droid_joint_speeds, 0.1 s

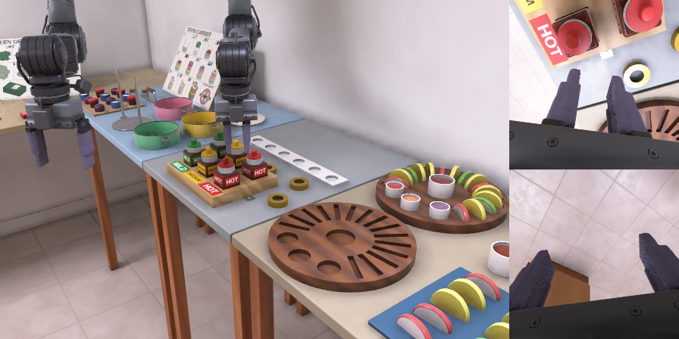R joints 18 2 0 83 13 -98 17, 546 -275 195, 5 0 -100, 50 87 2, 94. L joints 11 -4 -18 84 1 -95 4, 476 102 141, 0 0 -100, 23 97 0, 32. Torso joints 773. Base. Camera 1512 -165 573, -87 26 -42, 30 95 -3

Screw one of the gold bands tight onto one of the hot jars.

[-0.01, 0.00, 0.00, 0.01, 0.00, 0.00, 0.00, 0.00, 0.07, 0.00, 0.14, -0.35, 0.34, 0.27, 0.39, 0.30, 0.000, 0.000, 0.000, 0.00]
